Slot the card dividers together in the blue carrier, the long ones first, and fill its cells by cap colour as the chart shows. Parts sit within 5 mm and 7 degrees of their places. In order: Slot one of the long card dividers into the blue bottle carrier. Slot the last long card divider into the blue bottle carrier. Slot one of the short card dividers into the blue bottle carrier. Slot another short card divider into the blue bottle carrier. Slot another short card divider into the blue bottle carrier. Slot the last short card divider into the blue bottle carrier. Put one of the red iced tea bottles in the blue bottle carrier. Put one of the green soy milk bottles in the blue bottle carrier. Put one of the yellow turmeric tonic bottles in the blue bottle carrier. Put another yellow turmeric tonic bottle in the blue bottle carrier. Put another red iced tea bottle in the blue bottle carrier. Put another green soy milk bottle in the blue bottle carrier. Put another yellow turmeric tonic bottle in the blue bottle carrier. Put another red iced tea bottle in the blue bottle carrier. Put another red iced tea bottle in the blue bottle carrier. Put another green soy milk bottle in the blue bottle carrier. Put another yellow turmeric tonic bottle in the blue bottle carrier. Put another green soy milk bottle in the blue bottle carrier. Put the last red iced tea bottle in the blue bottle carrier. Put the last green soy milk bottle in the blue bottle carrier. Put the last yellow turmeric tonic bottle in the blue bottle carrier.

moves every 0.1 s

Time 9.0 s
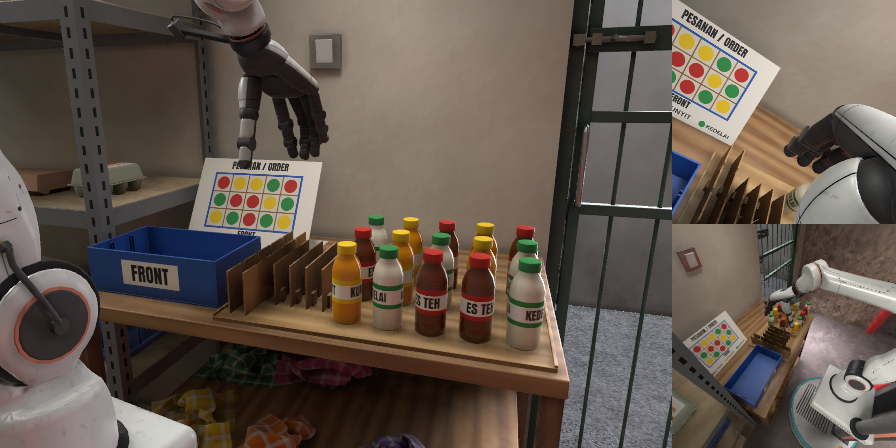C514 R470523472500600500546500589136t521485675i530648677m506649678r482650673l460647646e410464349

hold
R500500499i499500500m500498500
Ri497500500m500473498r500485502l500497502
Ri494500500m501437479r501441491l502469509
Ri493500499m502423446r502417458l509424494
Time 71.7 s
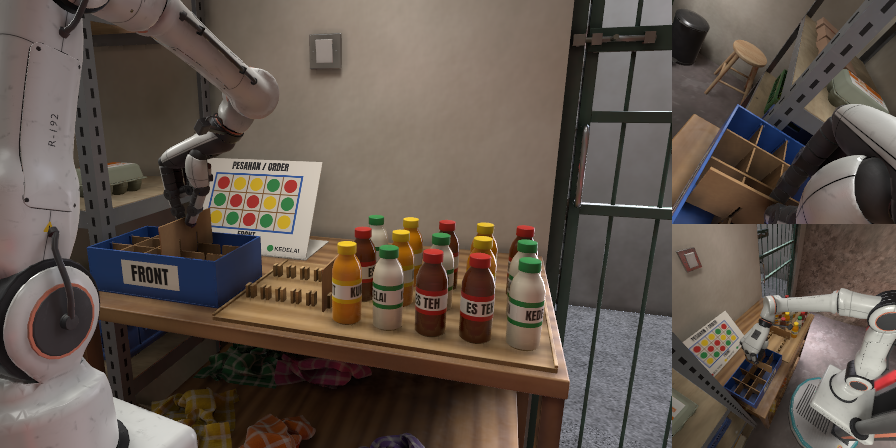C514 R423557492492599506411490544000t522557676i525575678m509564589r485561579l469559572e426465385

hold
Rt504516494i501485494
hold
R500500499
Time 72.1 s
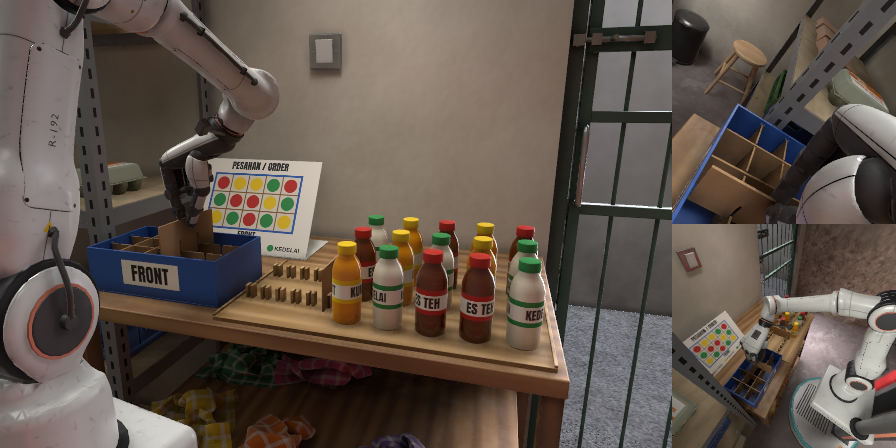C514 R423558492492599506411490544000t522557676i523575678m509564589r485561579l469559572e426465386

R500504499
R500510499500499500500
R500516499
R500521499
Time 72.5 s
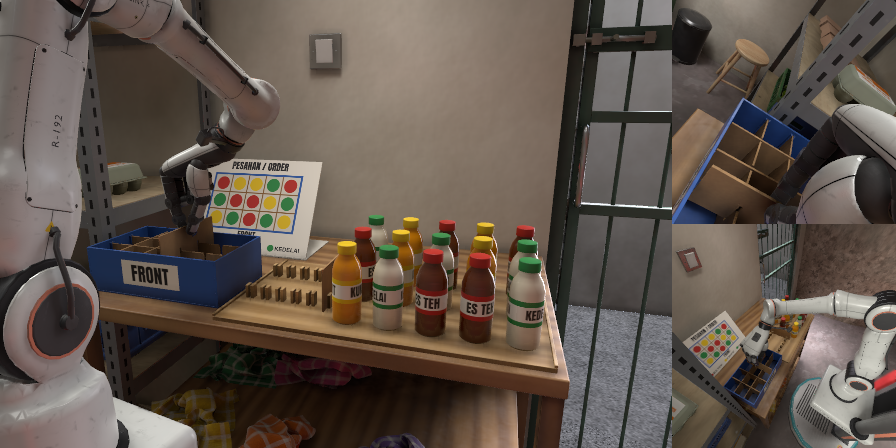C514 R423563492492599506410490543000t522557676i523575678m509564589r485561579l469559572e426466387

R500523499
R500522499500500500500
R501518499
R501513499
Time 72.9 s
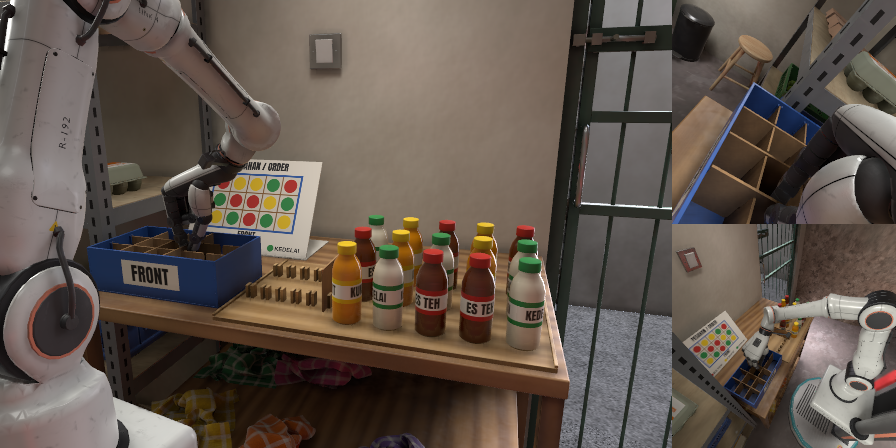C514 R423572492492600505410490543000t522557676i523575678m509564589r485561579l469559572e428467391

R500507499
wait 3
Rt503508498i501492498
Rt499500500i500499500
Rt500499500i500501500
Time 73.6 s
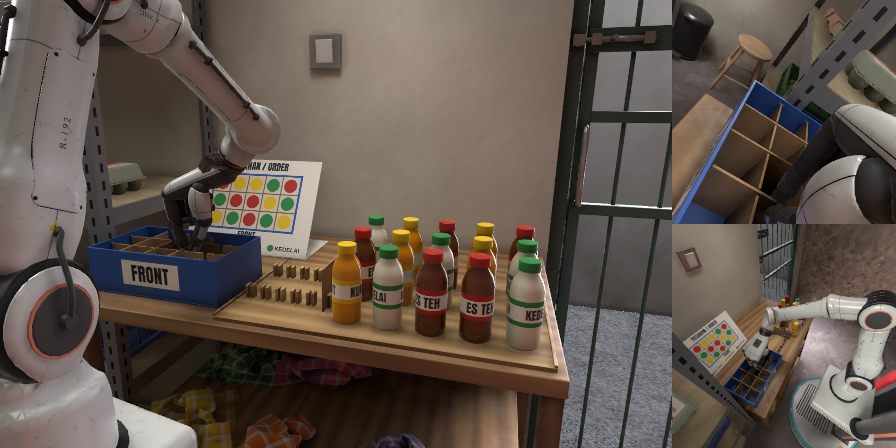C514 R423573492492599506410490543000t521556676i523576678m509564589r485561579l469559572e428467391

R501501499t500499500i500502500
R501500499t501498499i500502499
R500497499t501498500i500503500
R500490499t500496500i499504500
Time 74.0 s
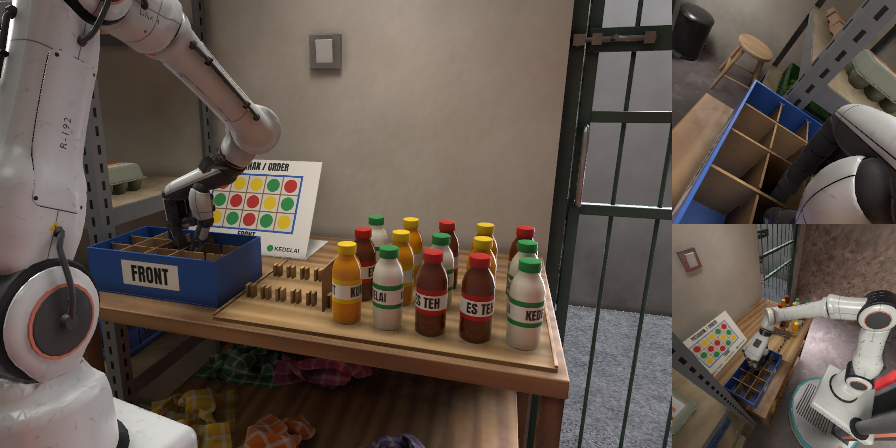C514 R423573492492600505410490543000t522553676i523579678m509564589r485561579l469559572e428467391

R502483499t500497500i499504500m500499502r500499502l500499502
R515476497500499500500t500498500i499503500m500501505
R529475496499499499500i500503500m500499507r500497509l501497507
R543483496499498499500t500499501m500498511r500498506l501499505
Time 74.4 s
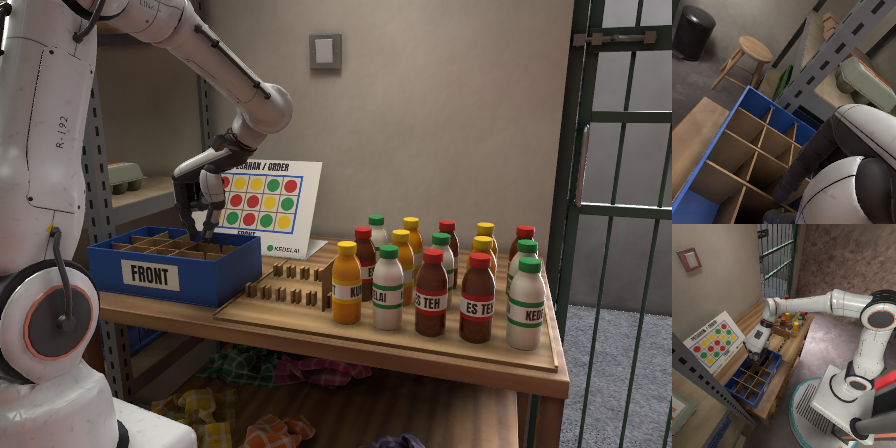C514 R429565491493600505410491542001t522551676i523582678m509564594r486559583l468557575e428467389

R550494495499498499500i500501500l501498508
R554500495498498498500m499501505r500500503l501499506
R555500494498498498500m499500503l501498504
R553500494498497498500m500500503r500500503l501500502
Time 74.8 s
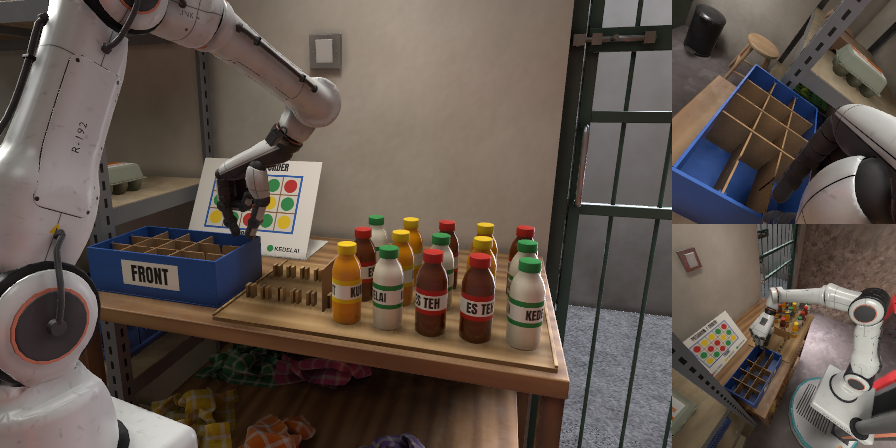C514 R454563488494600504408493539002t521550677i523583678m509563603r486557589l469555583e436470394

R553500494498497497500r500500503
R554501495498498497500r500500503
R553502495499498498500r500500503
R553502494499498497500
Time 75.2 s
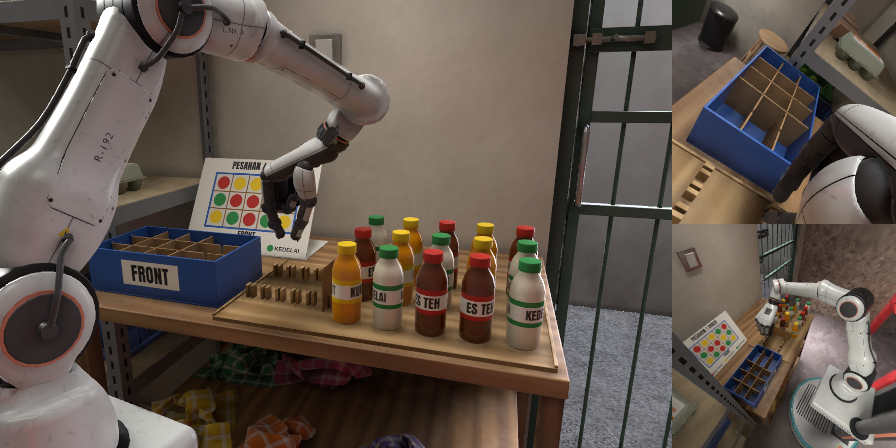C514 R477564486496600502407496535001t521550677i523583678m509562605r486557593l470555584e447475400

R553502494498498497500
R552502494498497497500
R548502495
R537501496499499498500
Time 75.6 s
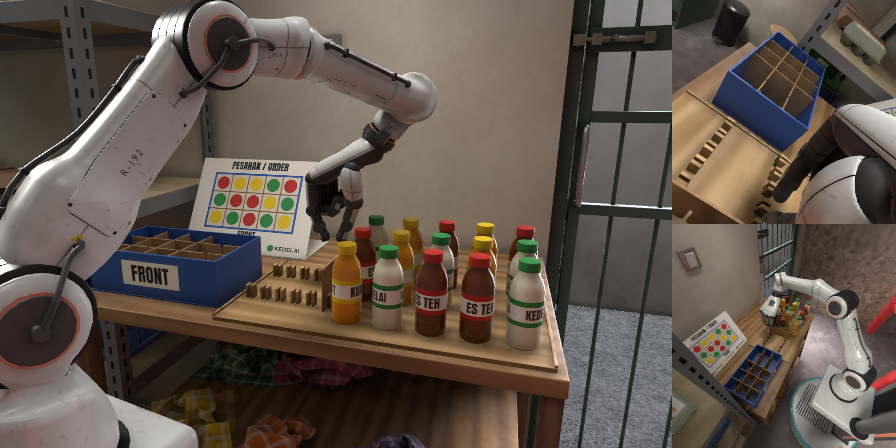C514 R497564484499600500406499533001t521550677i523583678m509562605r486557594l470555584e459484405

R523501497499499498500
R510500498
R503500499
hold
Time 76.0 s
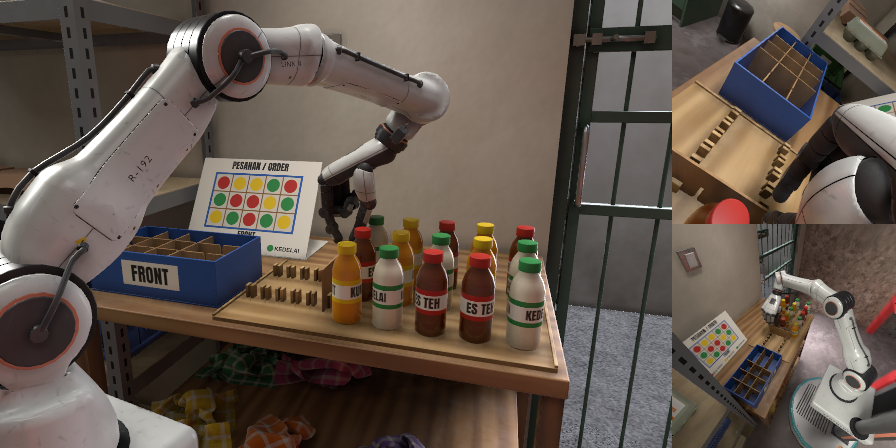C514 R503565483500600500405500532001t521550677i523583678m509562605r486557594l470555584e462487407

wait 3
R499499500
R499498500
hold
R499499499
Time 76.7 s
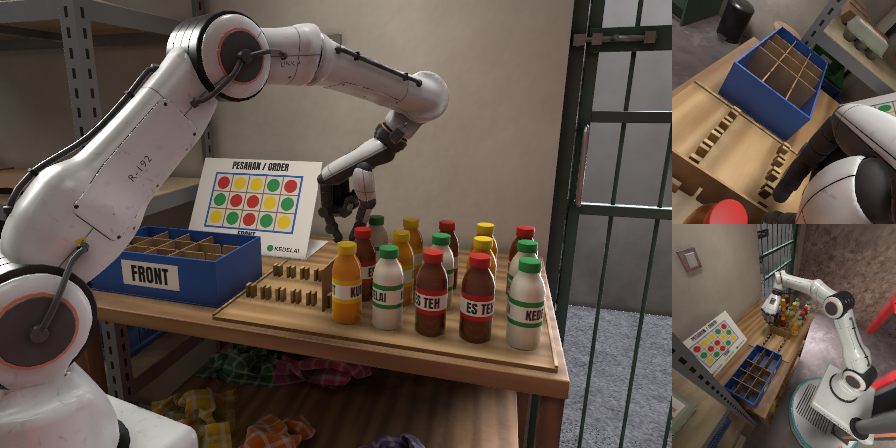C514 R503565483500600499405500532001t521550677i523583678m509562605r486557594l470555584e462487407

hold
hold
R499503499
R499508499
R499512499
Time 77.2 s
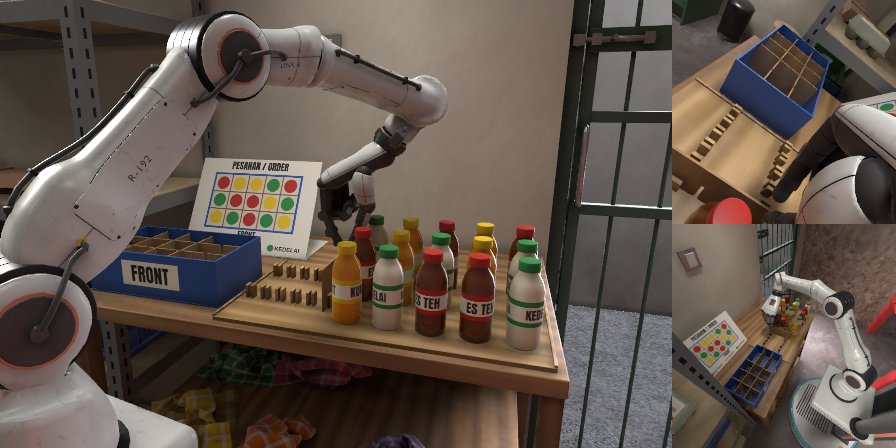C514 R503567483500600499405500532001t521550677i523583678m509562605r486557594l470555584e462487407

R499513499
R499512499
R499509499
R500505500
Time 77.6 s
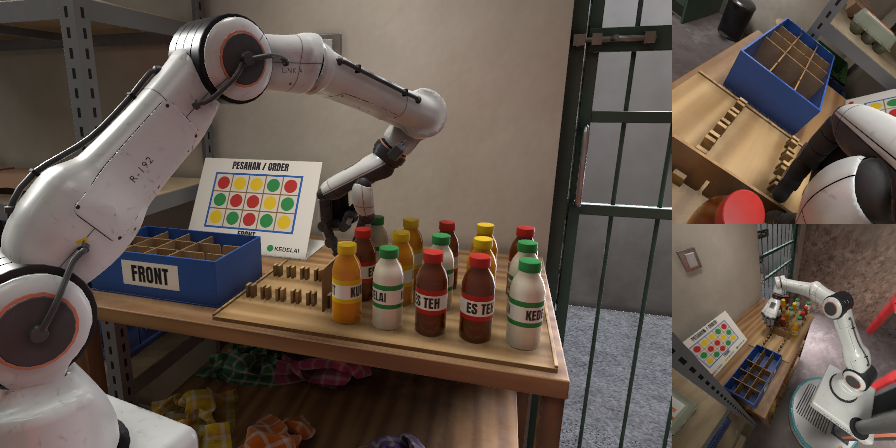C514 R503572483500600499405500532001t521550677i523583678m509562605r486557594l470555584e463488407

hold
hold
hold
Rt500505500i500496500
hold
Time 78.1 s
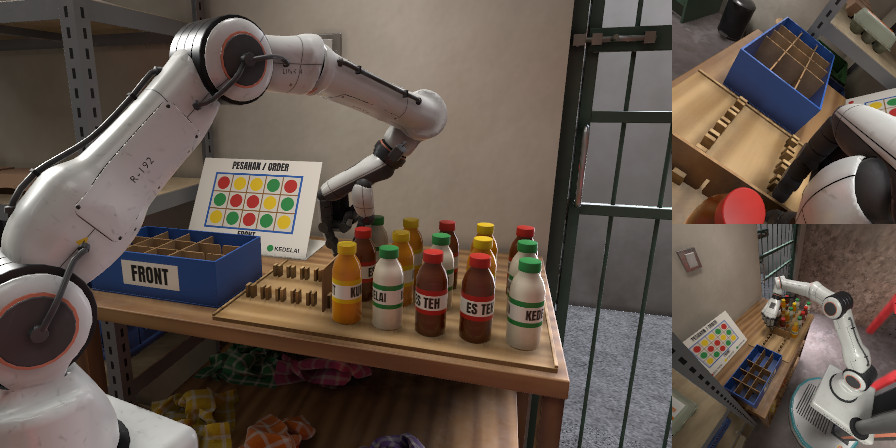C514 R503572484500600500405500532000t522552677i523582678m509562605r486557594l470555584e463488408

R500499499t500505500i500496500
Rt500505500i501496500
Rt500505500i501496500
Ri501495500
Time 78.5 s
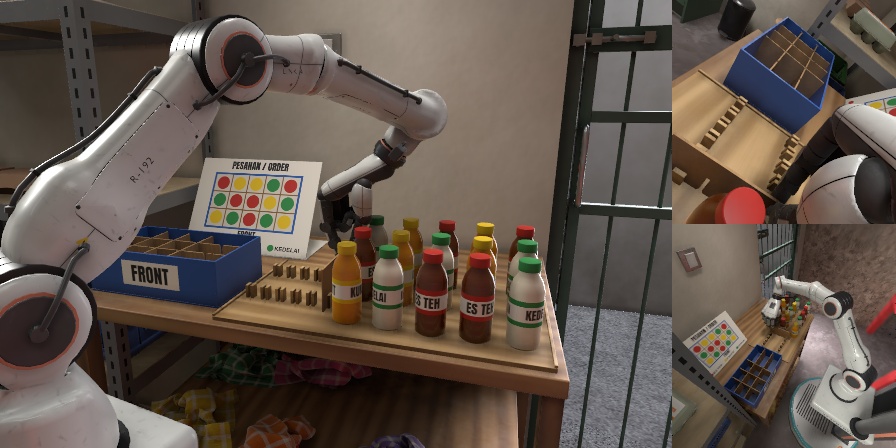C514 R503572484500600500405500532000t522557677i523578679m509562605r486557594l470555584e463488408

Rt500505498i500495498r500500499
Rt501511495i502488495m500499496r500500496l501501497
Rt502517493i503484493l501501496
Rm500500495r500500496
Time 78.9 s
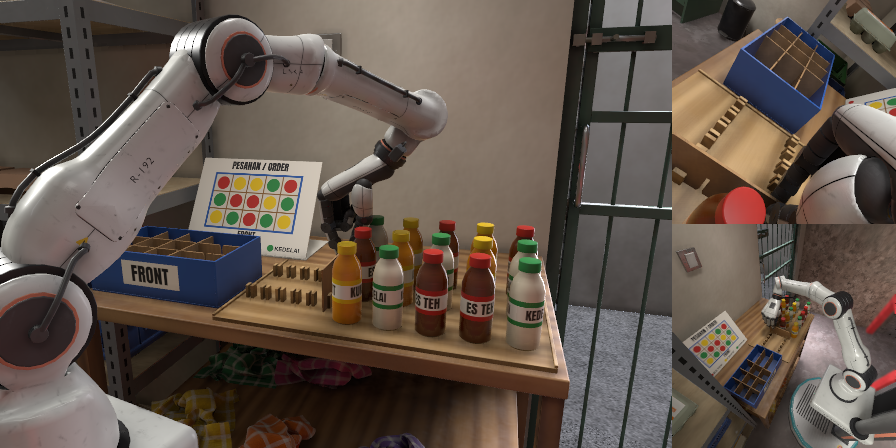C514 R503572484500600500405500532000t522558676i524577678m509562601r486557590l470556581e463488408

Rm500500495r500500496l501501496
R500499499r500501496
Rm500500496r500501496l500501497
Rm500500496r500501496l500501497
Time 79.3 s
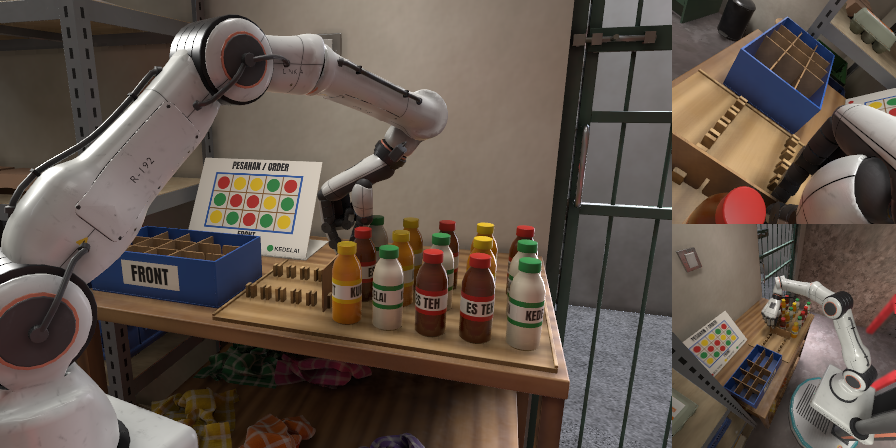C514 R503572483500600500405500532000t522558676i524577678m509562597r486558586l470557577e463488408

hold
Rm500500496r500501496l500501497
hold
Rm500501497r499501497l500501497
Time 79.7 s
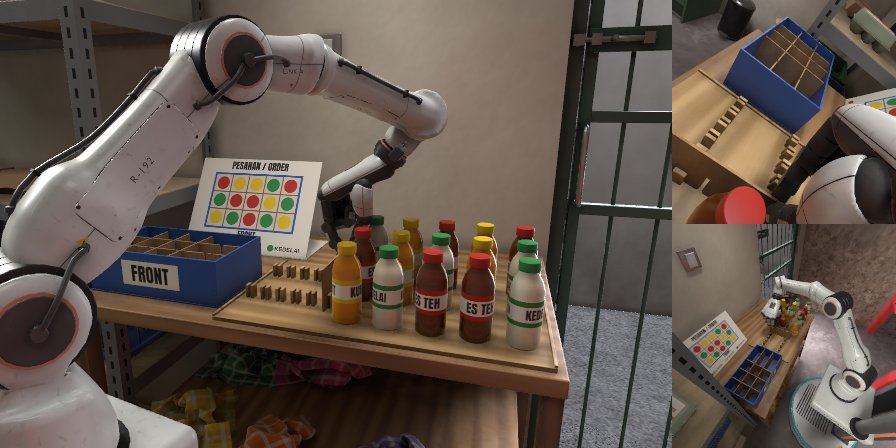C514 R503572483500600500405500532000t522558676i524577678m509562592r486559581l469559574e463488408

R500495499
R500488499m500502498r499502499
R499476499
R499462499
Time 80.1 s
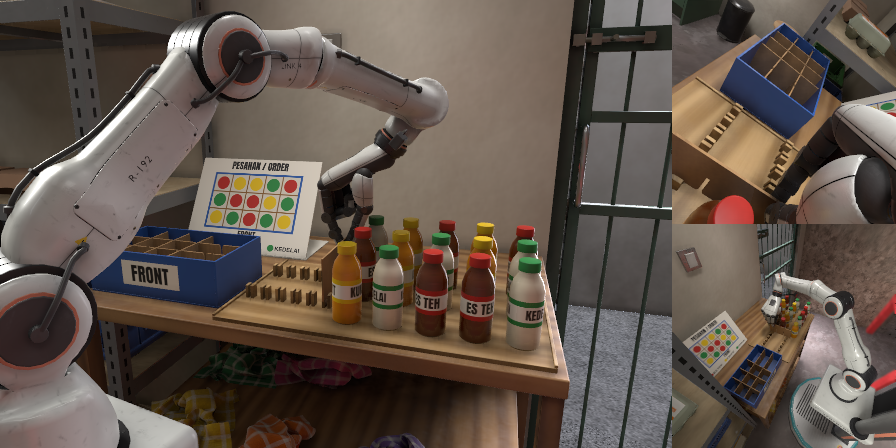C514 R503565483500600500405500532000t522558676i524576678m509564589r485560580l469559572e462488407

R500452499
R499449499
R494452500
R484460502500501501500
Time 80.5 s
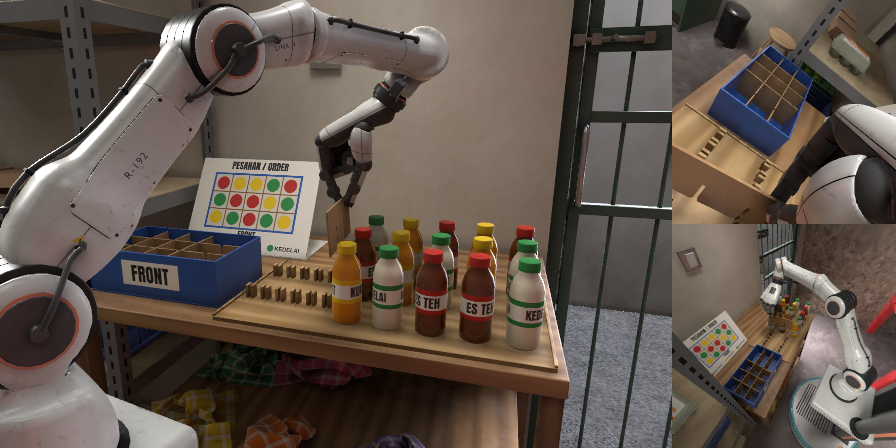C514 R502544484500600500405500532000t522558676i524576678m509564589r485561580l469559572e461486406

R471475505501501501500
R458492508501502501500
R451503510501502502500
R449505510502502502500
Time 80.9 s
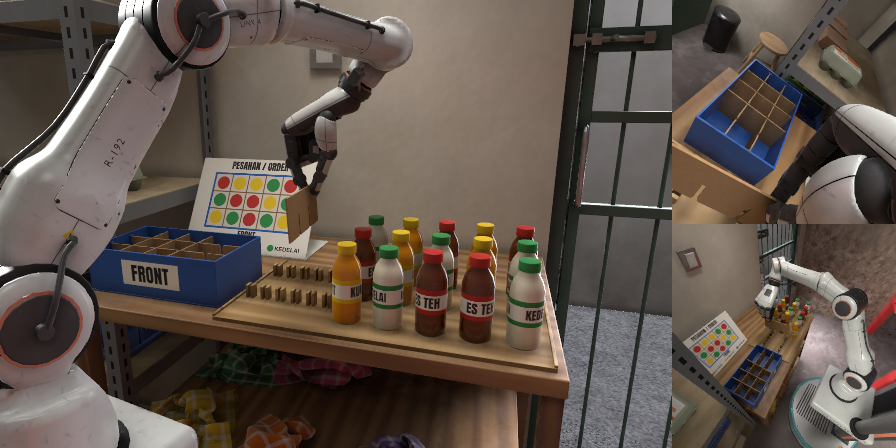C514 R483542488499600502406498535000t522558676i524577678m509564589r485561580l469559572e451478402

R450504509503503502500
R450504509503503502500
R449505509503502502500
R450505509503502502500
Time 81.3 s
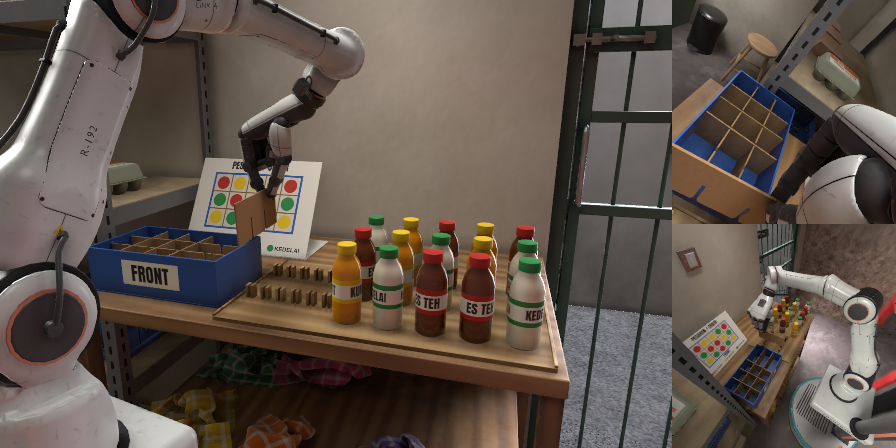C514 R464544492497600504408496538000t522558676i524577678m509564589r485561580l469559572e440472397

R452504509503503503500
R453504509503503503500
R460503507503502502500
R472502504
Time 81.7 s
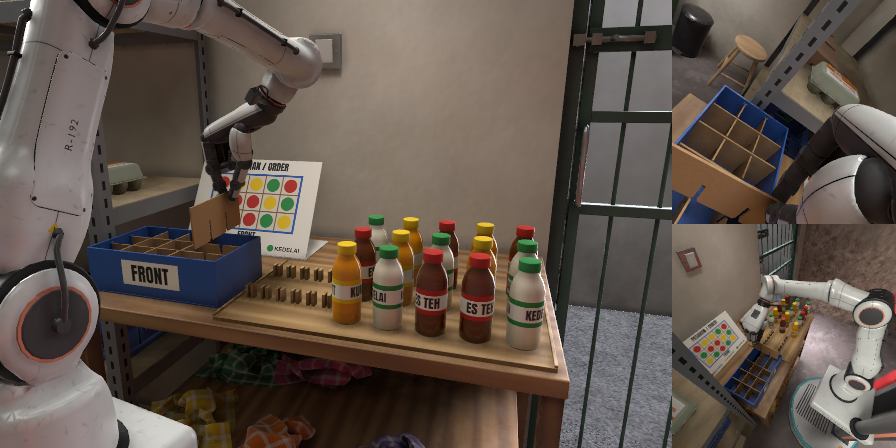C514 R443546497495600507409493541000t522558676i524577678m509564589r485561580l469559572e432468392

R485501502502501501500
hold
hold
hold
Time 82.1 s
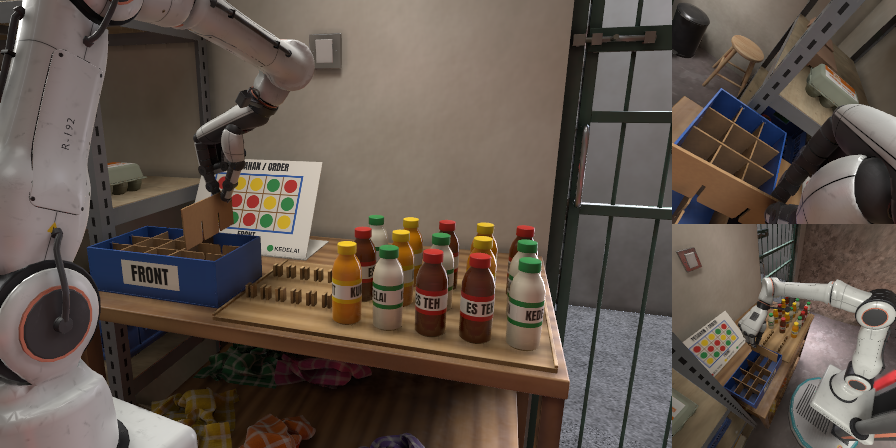C514 R440546498495599509410491542000t522558676i524577678m509564589r485561580l469559572e431468391

hold
hold
Rt503516494r500501499
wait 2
R501502499500499500500
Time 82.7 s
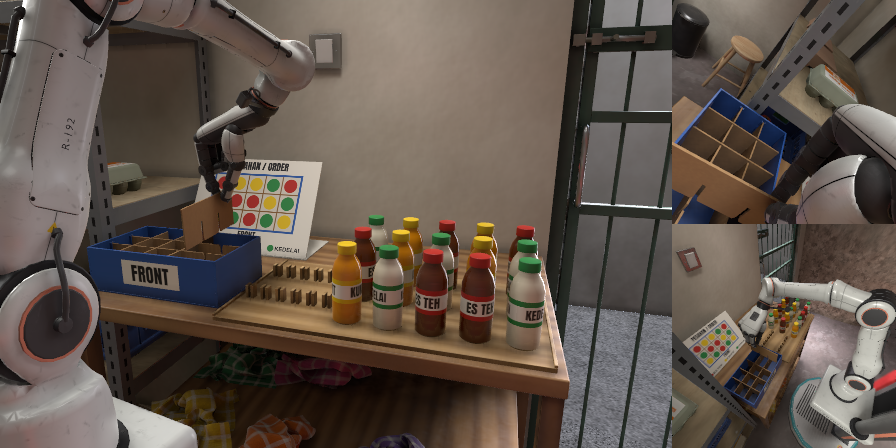C514 R440546498494599509410491542000t522558676i524577678m509564589r486561579l469559572e431468391

R502505499499498499500
R502507499
R500508499
R500509497
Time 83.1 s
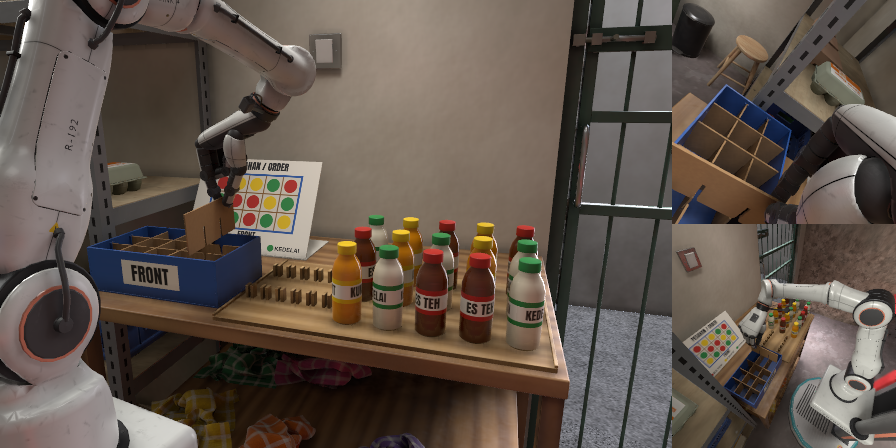C514 R441549498495600508409492540000t522558676i524577678m509564589r486561579l469559572e432468393

R499508497
R499507498
R500507500499500500500
R501509501497500501500
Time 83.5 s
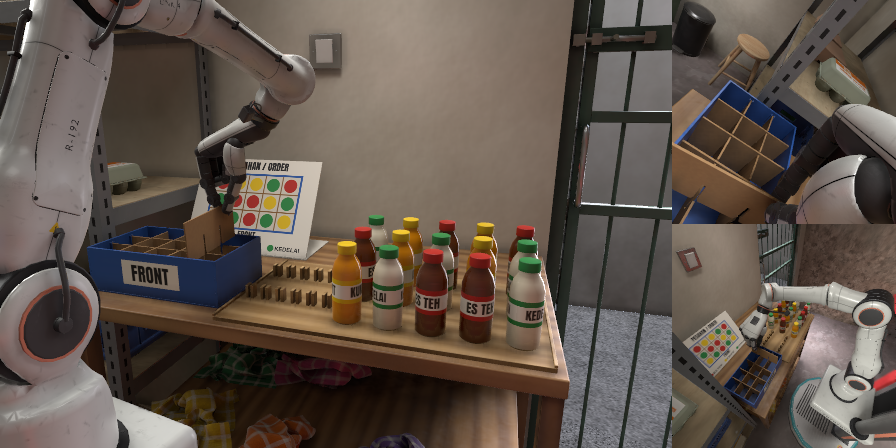C514 R441553497495600507409493540000t522558676i524577678m509564589r486561579l469559572e432469393

R502511502496500501500
R501509502497500501500
R501506501498500501500
hold
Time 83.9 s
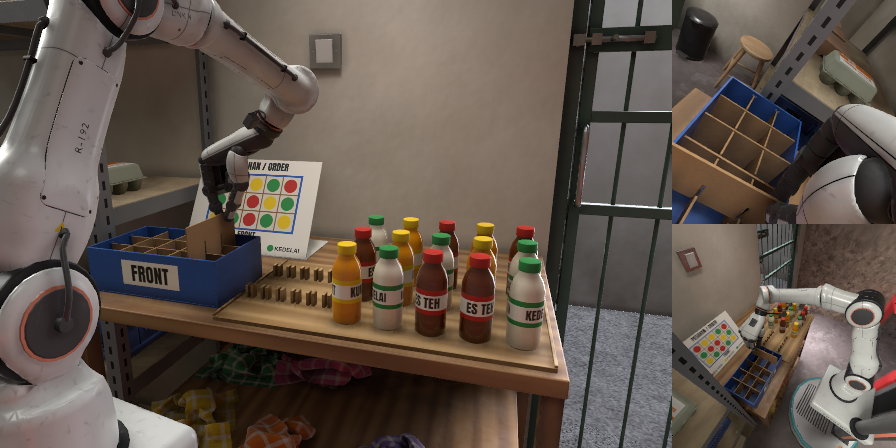C514 R441557498493600502409493541000t522558676i524577678m509564589r486561579l469559572e434471398

R500500499
hold
R500499499
R500500499
R500506499
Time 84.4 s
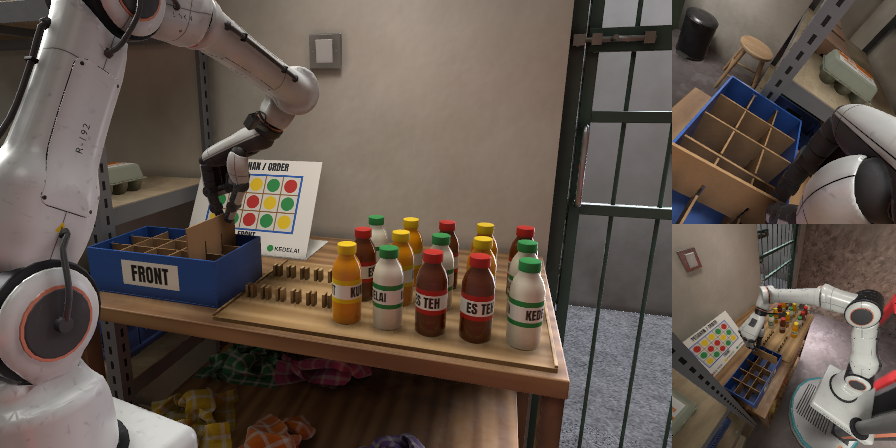C514 R441558498493600502409493541000t522558676i524577678m509564589r486561579l469559572e434471398

R500514499
R500519499
R500522499
R500523499t504515495
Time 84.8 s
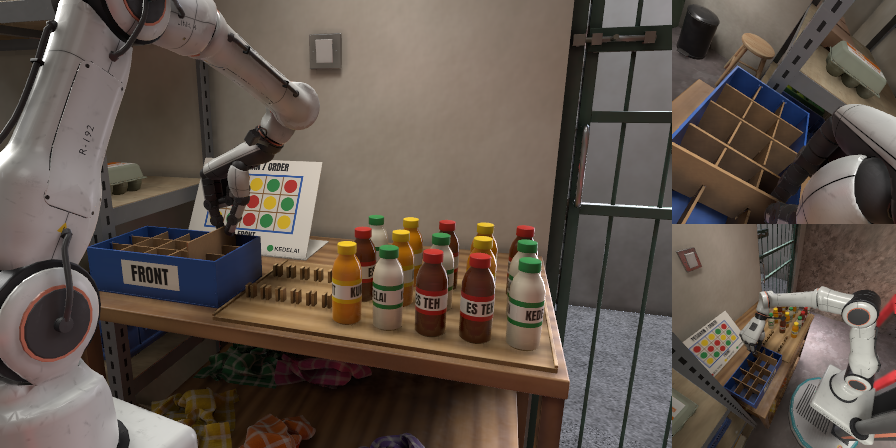C514 R441566498493600502409493541000t522558676i524577678m509564589r486561579l469559572e435472400

R500521499
R500516498
R500510498
R500504499
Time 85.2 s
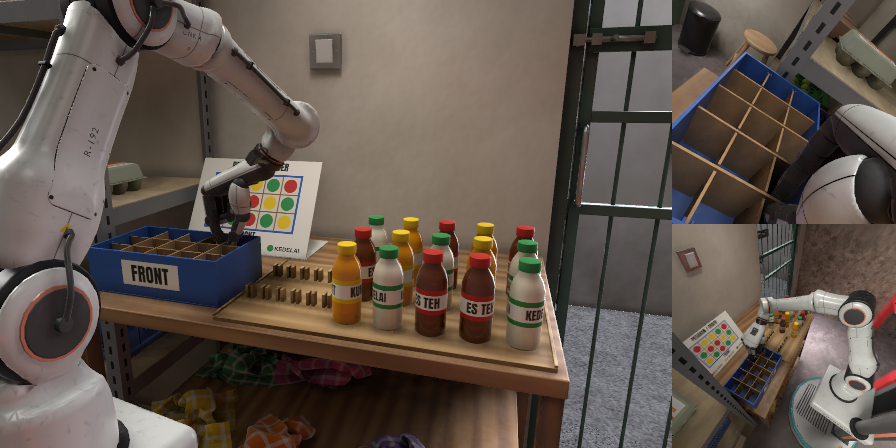C514 R441574498493600502409493541000t522558676i524576678m509564589r486561579l469559572e436473402

hold
R500500499
hold
Rt502512496i501488496
Rt501504499i500496499
R500499499t500499500i500501500
Rt500499500
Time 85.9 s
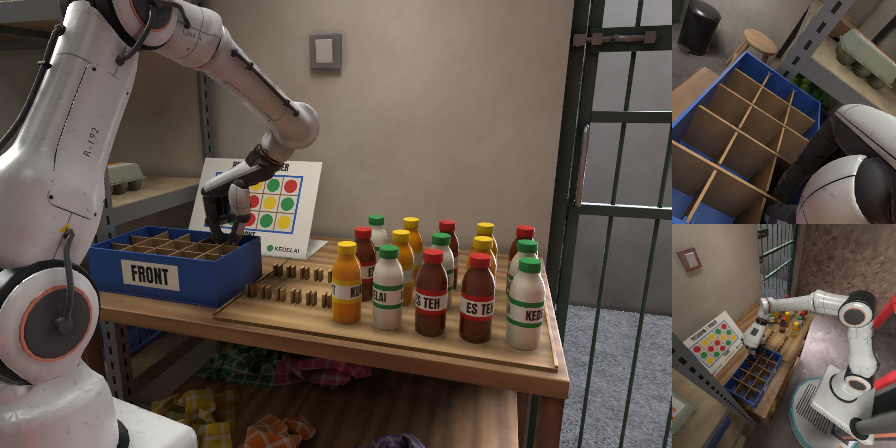C514 R441573498493600502409493541000t522557676i523577678m509564589r486561579l469559572e436473402

Rt500498500i500502500
R500499499t501498500i500502500
R500497499t500493500i499506500m500499502r500499502l500499502
R500491499t500488500i499512500m500501505
